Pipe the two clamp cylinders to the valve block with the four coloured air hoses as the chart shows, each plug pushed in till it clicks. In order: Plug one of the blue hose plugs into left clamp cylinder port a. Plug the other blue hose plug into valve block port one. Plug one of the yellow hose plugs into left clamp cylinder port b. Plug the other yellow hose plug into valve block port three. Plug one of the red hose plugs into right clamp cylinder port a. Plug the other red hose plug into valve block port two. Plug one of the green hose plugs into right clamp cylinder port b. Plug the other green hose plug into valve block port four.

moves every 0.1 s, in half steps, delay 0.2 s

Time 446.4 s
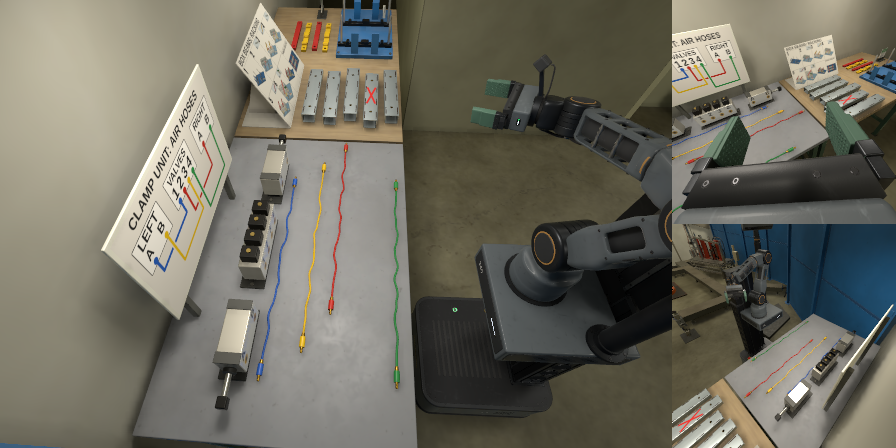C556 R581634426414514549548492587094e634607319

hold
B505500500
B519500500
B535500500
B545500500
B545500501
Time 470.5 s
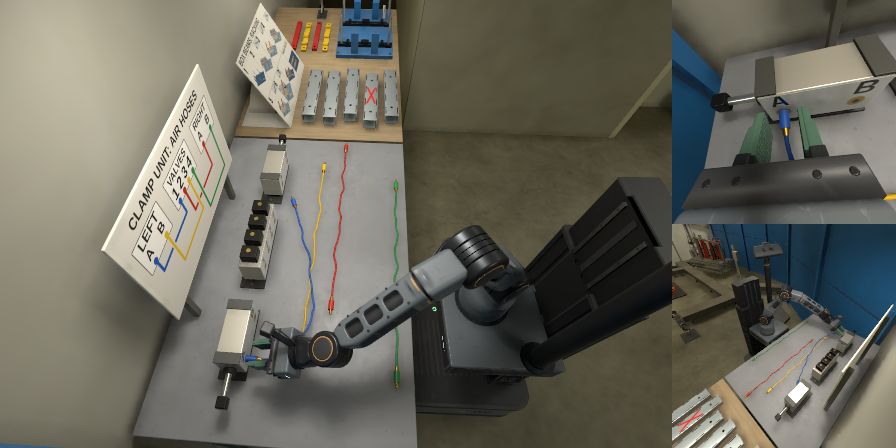C556 R454710301411545507508501600034e568653334

R514488609499526498500
R508502615501528497500
R506504616501530497500
R506504616499532498500
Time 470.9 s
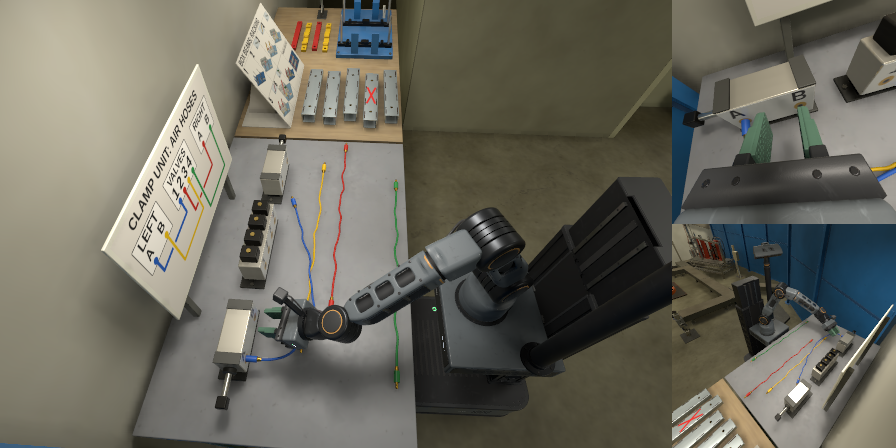C556 R458706322414546521524501597034e573648340

R506504616499534498500
R505504614499534498500
R505504614500534500500
R505504614502534499500
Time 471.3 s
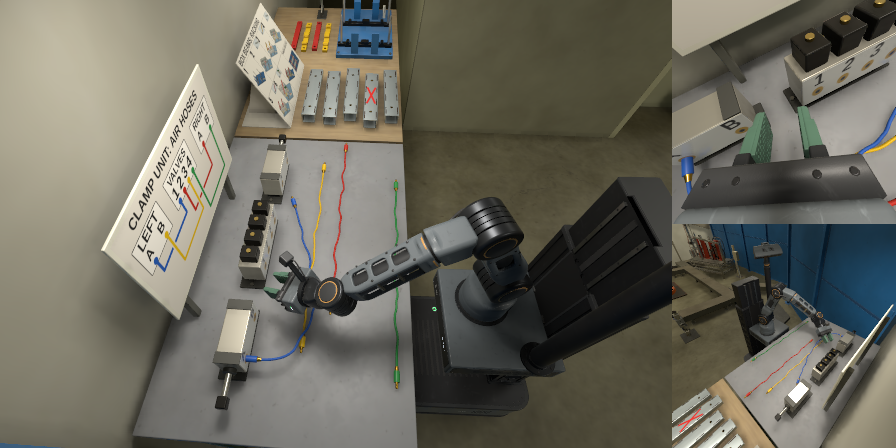C556 R459707346422547540546501589034e573647345

R508504615500534500500
R508504615501534502500
R507502614501534502500
R507502614501534502500
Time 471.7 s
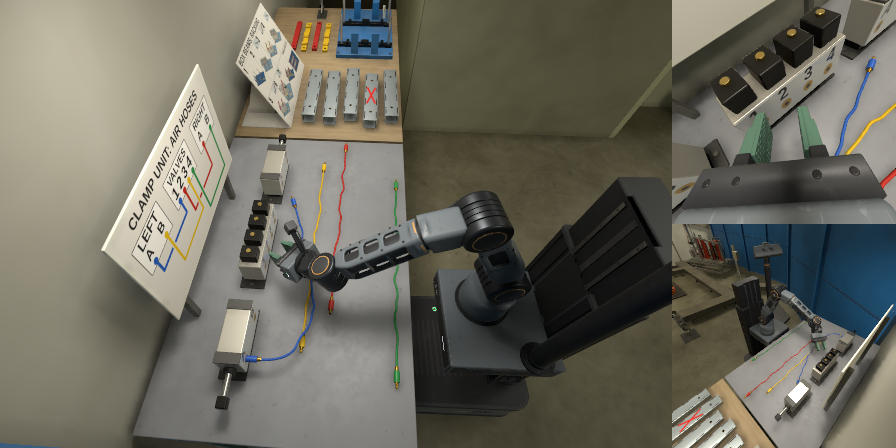C556 R460708371433547558566501575034e570648350

R507502614500534504500
R507502614500534504500
R509504613501532504500
R508510611501532504500
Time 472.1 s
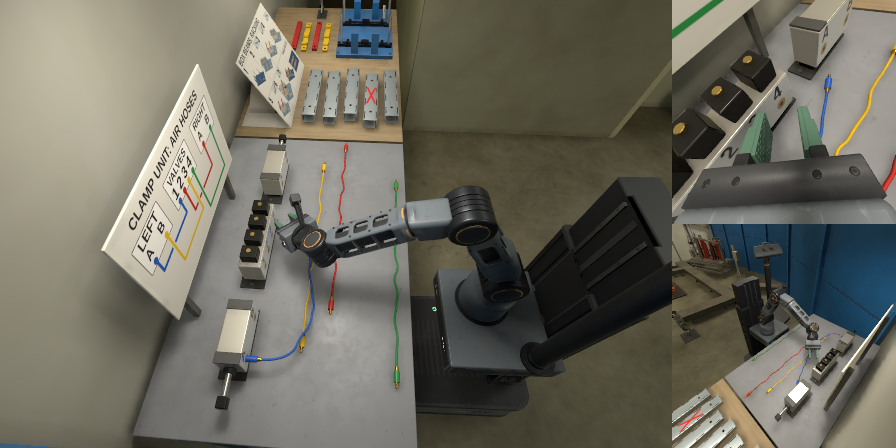C556 R461708395448546572582503557034e565651356

R506520605501530504500
R504544589499526498500
R502562568500520494500
R500566543500514494500
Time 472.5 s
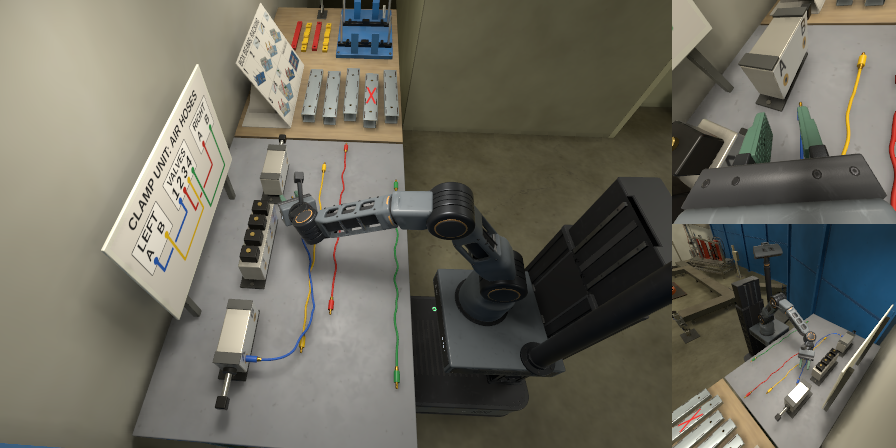C556 R462711415463545581592505540034e560656361

R498556522500508494500
R500530506
R500512500
hold
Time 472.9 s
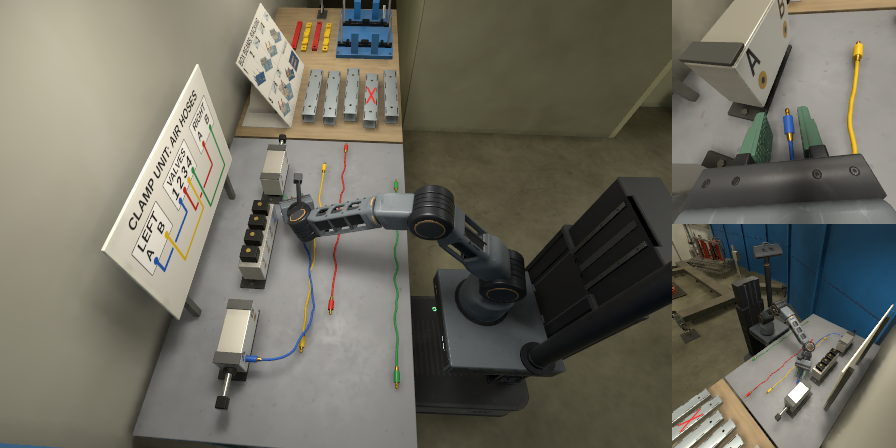C556 R462724423473547584595500531034e551664366

hold
hold
R501504502
R500508504500500500490
R500512504
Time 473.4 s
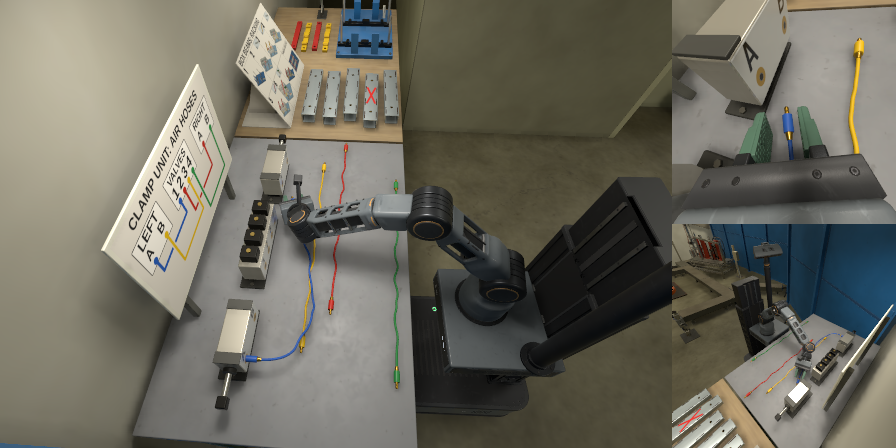C556 R462725423472547584595500531034e551664366

R500510504
R500510504
R500512504
R499512503
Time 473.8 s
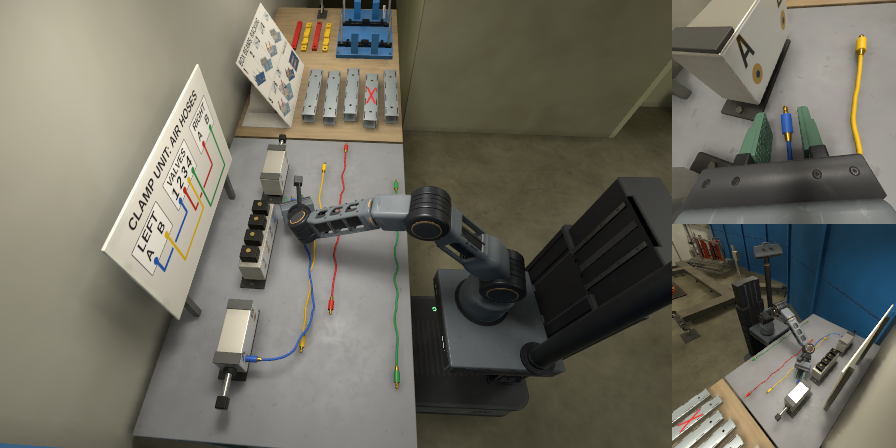C556 R462727424472547584595500531025e550665366

R499512503
R499510503
R498512505
R500500500
